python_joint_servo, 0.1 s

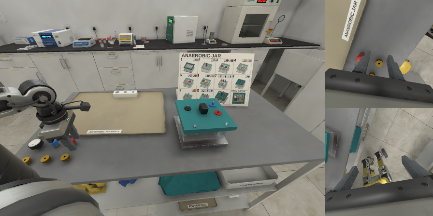R joints 140 57 -100 108 -53 111 -107, 330 -249 360, 0 0 -100, -29 -96 0, 110. L joints 89 123 -98 131 -95 83 -35, 191 463 74, 1 0 -100, -68 -73 0, 42. Torso joints 416. Base. Camera 114 43 451, 68 39 -62, 50 -86 0
right.servo_j([2.441, 0.989, -1.750, 1.889, -0.930, 1.934, -1.867])
right.gripper.move(0.110)
left.servo_j([1.551, 2.147, -1.707, 2.278, -1.662, 1.441, -0.617])
left.gripper.move(0.042)
torso.move(0.416)
base.move(0.000, 0.000, 0.000)

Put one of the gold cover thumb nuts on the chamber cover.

right.servo_j([2.441, 0.987, -1.750, 1.885, -0.930, 1.935, -1.869])
left.servo_j([1.534, 2.272, -1.765, 2.257, -1.697, 1.390, -0.637])
torso.move(0.415)
